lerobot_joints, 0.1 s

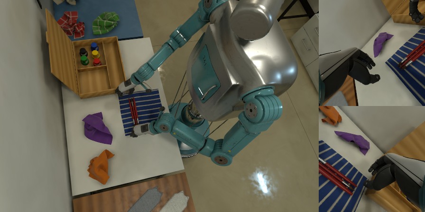R joints 15 15 -40 90 -5 -62 44, 450 -122 87, 1 0 -100, 100 1 1, 30, tips 15 24 124, 21 70 125, 4 69 125. L joints 11 21 -39 105 -1 -69 40, 418 127 127, 0 0 -100, -100 8 0, 30, tips 15 -24 124, 21 -69 125, 4 -69 126. Torso joints 451. Base. Camera 531 404 1275, -20 -33 -92, -96 23 12
{"right_j1.pos": 14.9, "right_j2.pos": 15.4, "right_j3.pos": -40.0, "right_j4.pos": 90.3, "right_j5.pos": -5.4, "right_j6.pos": -61.7, "right_j7.pos": 44.3, "right_grip.pos": 31, "right_thumb_x.pos": 15.3, "right_thumb_y.pos": 24.2, "right_thumb_z.pos": 124.4, "right_index_x.pos": 21.2, "right_index_y.pos": 69.8, "right_index_z.pos": 125.3, "right_middle_x.pos": 4.2, "right_middle_y.pos": 69.1, "right_middle_z.pos": 125.1, "left_j1.pos": 11.3, "left_j2.pos": 20.8, "left_j3.pos": -39.5, "left_j4.pos": 104.8, "left_j5.pos": -1.0, "left_j6.pos": -68.7, "left_j7.pos": 40.3, "left_grip.pos": 31, "left_thumb_x.pos": 15.1, "left_thumb_y.pos": -24.2, "left_thumb_z.pos": 124.1, "left_index_x.pos": 21.0, "left_index_y.pos": -69.1, "left_index_z.pos": 125.1, "left_middle_x.pos": 4.3, "left_middle_y.pos": -69.3, "left_middle_z.pos": 125.8, "t1.pos": 451.2, "forward.pos": 0.0, "left.pos": 0.0, "turn_left.pos": 0.0}

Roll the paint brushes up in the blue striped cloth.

{"right_j1.pos": 15.0, "right_j2.pos": 15.7, "right_j3.pos": -39.8, "right_j4.pos": 88.6, "right_j5.pos": -5.0, "right_j6.pos": -59.9, "right_j7.pos": 44.1, "right_grip.pos": 31, "right_thumb_x.pos": 15.2, "right_thumb_y.pos": 25.2, "right_thumb_z.pos": 124.4, "right_index_x.pos": 21.2, "right_index_y.pos": 68.8, "right_index_z.pos": 125.3, "right_middle_x.pos": 4.2, "right_middle_y.pos": 69.0, "right_middle_z.pos": 125.2, "left_j1.pos": 13.0, "left_j2.pos": 16.7, "left_j3.pos": -40.5, "left_j4.pos": 97.6, "left_j5.pos": -3.8, "left_j6.pos": -65.9, "left_j7.pos": 41.5, "left_grip.pos": 32, "left_thumb_x.pos": 15.2, "left_thumb_y.pos": -23.7, "left_thumb_z.pos": 124.0, "left_index_x.pos": 21.0, "left_index_y.pos": -69.5, "left_index_z.pos": 125.1, "left_middle_x.pos": 4.3, "left_middle_y.pos": -69.2, "left_middle_z.pos": 125.9, "t1.pos": 451.2, "forward.pos": 0.0, "left.pos": 0.1, "turn_left.pos": 0.0}
